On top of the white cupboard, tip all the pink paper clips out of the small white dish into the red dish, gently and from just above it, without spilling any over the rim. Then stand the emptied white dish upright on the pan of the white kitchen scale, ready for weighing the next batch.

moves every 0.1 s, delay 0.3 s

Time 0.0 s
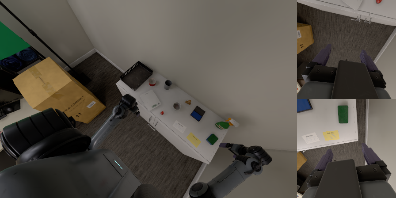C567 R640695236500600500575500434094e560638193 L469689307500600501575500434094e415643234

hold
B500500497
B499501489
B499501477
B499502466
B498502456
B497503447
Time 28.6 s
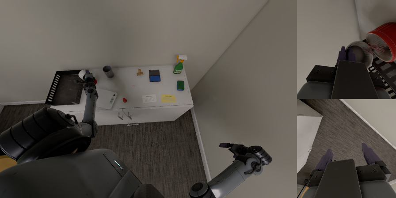C568 R642700230500600500574500433094e561643189 L363684394455521587450574456011e414649263

L505500498505500508500
L504500498504500507500
L502500499503500504500
hold
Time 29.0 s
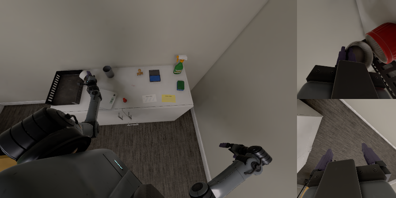C568 R642700230500600500574500433094e561643189 L365685392453507588440571462011e416650264

hold
hold
hold
hold
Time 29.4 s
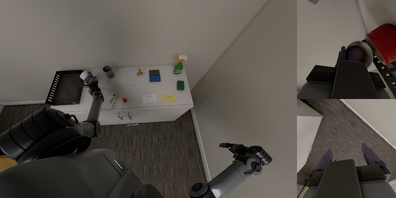C568 R642700230500600500574500433094e561643189 L366685392453500588436569465011e417650265

hold
L498497501498500498500
L498495502496500495500
L498494502494500491500
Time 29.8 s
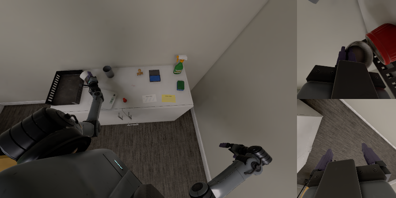C568 R642700230500600500574500433094e561643189 L366685392453500588436569465011e417650265

L498494501492499487500
L499493500491498485500
L500494499490496486500
L501495498491494486500e510501503
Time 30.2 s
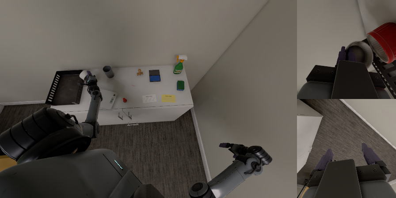C568 R642700230500600500574500433094e561643189 L365684392453510588442572461011e416650262

L502495497493492486500
L504495496493491486500
L504496494493490487500
L505495492494490487500
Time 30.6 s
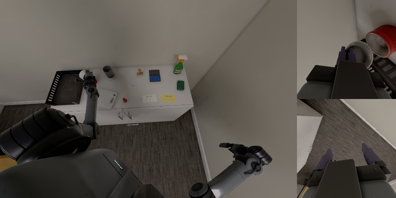C568 R641700230500600500574500433094e561643189 L365681392452533582462576447011e417650261

L506495490494490486500
L507495487495490486500
L507495486496490486500
L508498484496490485500
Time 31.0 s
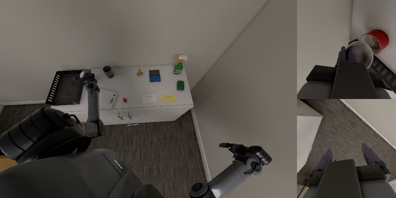C568 R642700230500600500574500433094e561643189 L367680389450551570487575436011e423651265

L509500483497490485500
L508502482497490485500
L508503482497490485500
L506504484498490485500
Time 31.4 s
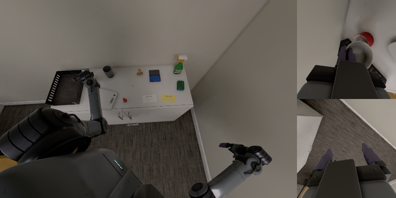C568 R642700230500600500574500433094e561643189 L370678382454567558514570430011e428651268

L505505484499490485500
L505505484500490485500
L504506484500490485500
L504506485500491485500
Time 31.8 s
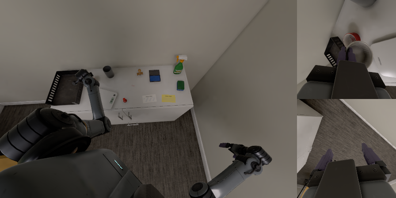C568 R642700230500600500574500433094e561643189 L374680375463579549541561432011e432651269

L505506485501491485500
L505507484502490485500
L506508484502490485500
L505508485503490485500
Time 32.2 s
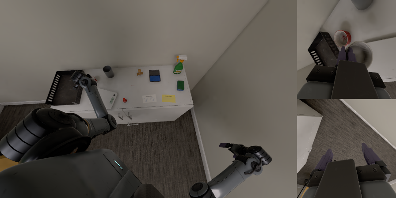C568 R642700230500600500574500433094e561643189 L376682367476586545563549440011e440650272

L505508485503490485500
L506509484504490485500
L506509484505490486500
L507510485505491486500
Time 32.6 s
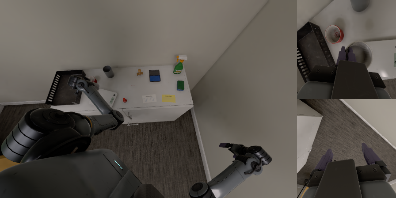C568 R642700230500600500574500433094e561643189 L378686360490588546581534453011e452647278

L507510485505491486500
L506510486506490486500
L506511488506490486500
L505514489506491488500
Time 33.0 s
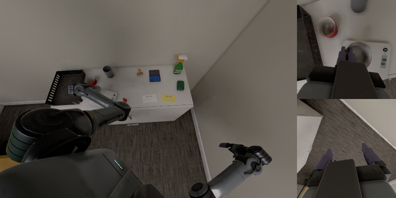C568 R642700230500600500574500433094e561643189 L381690353502586552593517468011e462640290

L505516489505492491500
L504516493503495495500
L502515497501499498500
L500511499
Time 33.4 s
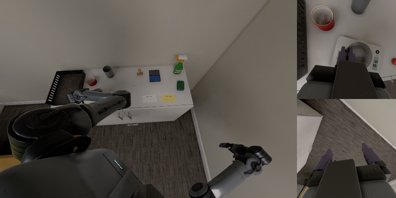C568 R642700230500600500574500433094e561643189 L383696347511579561598500483011e464629304

L500507500
L500503500
hold
hold
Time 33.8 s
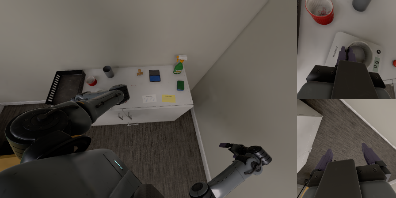C568 R642700230500600500574500433094e561643189 L384703345512576563599495487011e461626309

hold
L500501500500500500525
hold
hold
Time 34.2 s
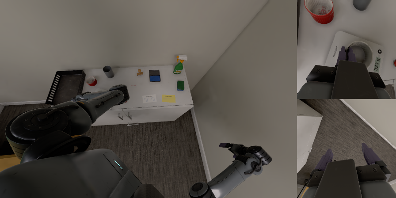C568 R642700230500600500574500433094e561643189 L384703345512577563599495487011e461626309

hold
hold
hold
L500499501
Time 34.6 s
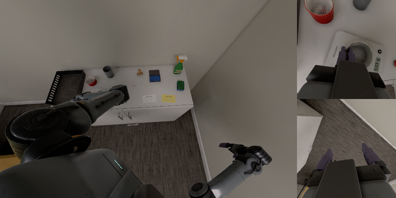C568 R642700230500600500574500433094e561643188 L384703345512577563599495487011e461627309

hold
L500495499
L499487497
L498475493500500500540
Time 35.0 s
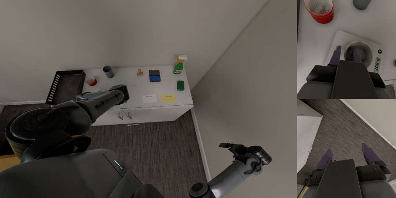C568 R642700230500600500574500433094e561643189 L384704345512577563599495487036e461626309

L498463489500500500540
L497457484500500499540e508513481
L496457480500500499540e504516479
L496463481500500500540e501512483
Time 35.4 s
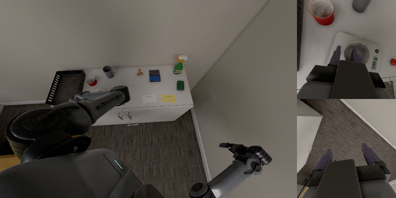C568 R642700230500600500574500433094e561643189 L384697344512577563599496487036e463627307

L497474485500500500540e498508489
L498486490501500500532
L499494495
hold
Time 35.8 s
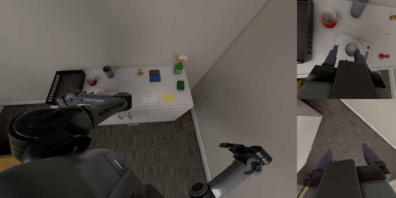C568 R641700230500600500574500433094e561643189 L382679336512577563599495487062e466632299

hold
hold
hold
hold
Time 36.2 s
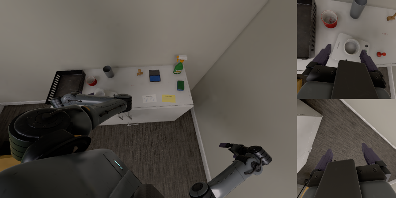C568 R642700230500600500574500433094e561643189 L382675333512576563599496487094e465633298

hold
hold
hold
hold
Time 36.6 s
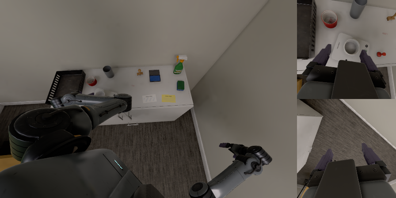C568 R642700230500600500574500433094e561643189 L382675333512576563599495487094e465633298

hold
hold
hold
hold
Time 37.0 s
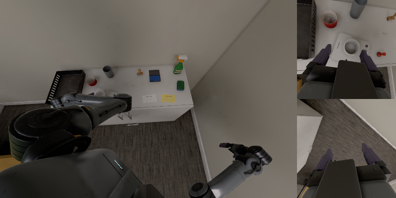C568 R642700230500600500574500433094e561643189 L382675333512576563599495487094e465633298

done
